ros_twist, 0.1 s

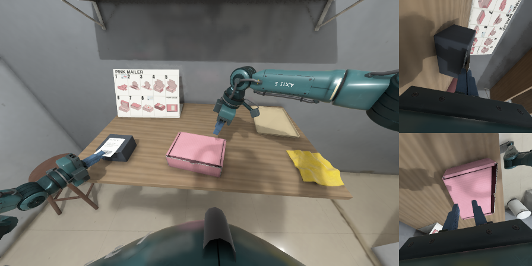R 528 -22 183, 5 28 -96, -99 16 -1, 30. L 428 452 84, 92 -35 -17, 17 -4 98, 0. Base. Head 6 41. Camera 114 9 518, 75 7 -66, 10 -100 0

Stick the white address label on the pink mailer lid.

right_twist: {linear: {x: 0.000, y: 0.000, z: 0.000}, angular: {x: 0.00, y: 0.00, z: 0.00}}
right_gripper: {position: 0.030}
left_twist: {linear: {x: -0.070, y: 0.030, z: 0.104}, angular: {x: 0.00, y: 0.00, z: 0.00}}
left_gripper: {position: 0.000}
cmd_vel: {linear: {x: 0.000, y: 0.000}, angular: {z: 0.00}}
head: {pan: 0.00, tilt: 0.00}
